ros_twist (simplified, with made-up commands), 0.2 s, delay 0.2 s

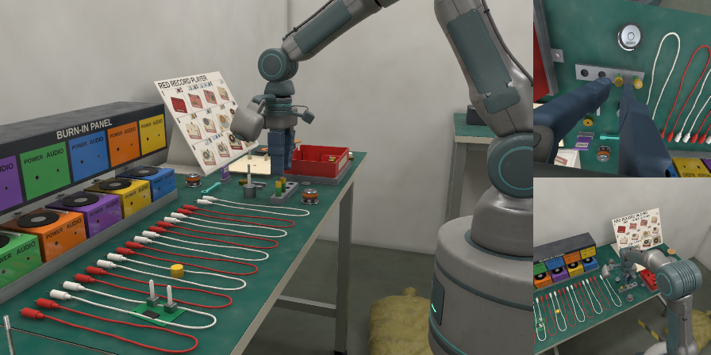R 542 -74 73, 0 3 -100, 25 97 3, 19. Base. Camera 272 995 382, 26 -92 -29, -96 -27 -1

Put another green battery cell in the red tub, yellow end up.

twist: {linear: {x: -0.001, y: -0.002, z: -0.082}, angular: {x: 0.00, y: 0.00, z: 0.00}}
gripper: {position: 0.026}
cmd_vel: {linear: {x: 0.000, y: 0.000}, angular: {z: 0.00}}
